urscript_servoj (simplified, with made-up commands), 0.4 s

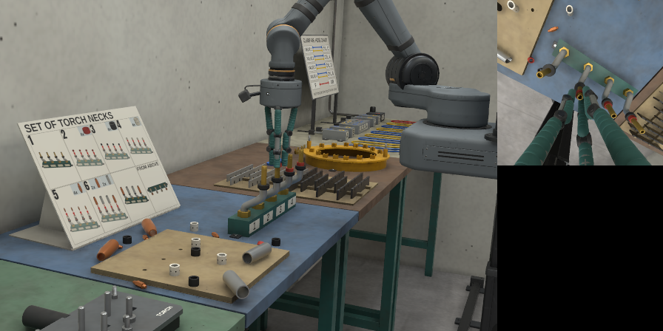R joints 35 -71 27 115 -12 44 130, 460 105 155, 0 0 -100, 96 -27 0, 19. Torso joints 888. Base. Camera -117 1579 475, 40 -89 -21, -91 -41 3
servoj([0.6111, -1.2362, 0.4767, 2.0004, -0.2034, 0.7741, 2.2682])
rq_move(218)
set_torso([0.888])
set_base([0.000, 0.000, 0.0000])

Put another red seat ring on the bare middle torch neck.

servoj([0.6674, -1.3031, 0.5648, 1.9894, -0.1773, 0.6794, 2.3039])
rq_move(227)
